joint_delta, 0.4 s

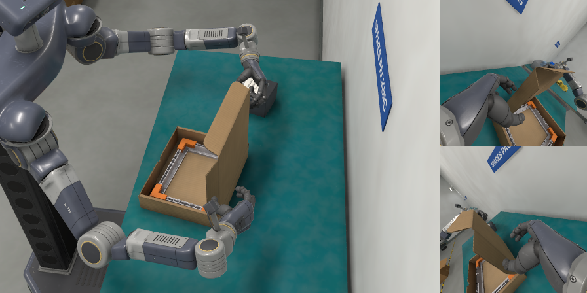R joints 37 60 -29 50 98 -96 -2, 568 -201 219, -43 81 -41, 88 47 0, 52, tips 15 13 124, 24 80 125, 6 80 125, -10 40 67, -22 39 59. L joints 45 67 -60 53 123 -82 -4, 569 179 219, -42 -81 -41, -88 47 0, 56, tips 15 -12 125, 24 -83 125, 6 -82 125, -10 -40 66, -22 -39 60. Torso joints 521. Base. Camera 659 -1022 1295, -9 68 -73, 99 13 0

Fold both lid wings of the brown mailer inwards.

R589382501727434577635487t500510500i499493500m500493499r500500498l501500500 L631429456730409672655495t500498500i500503500m500502500r500500500l500500500 B500500500
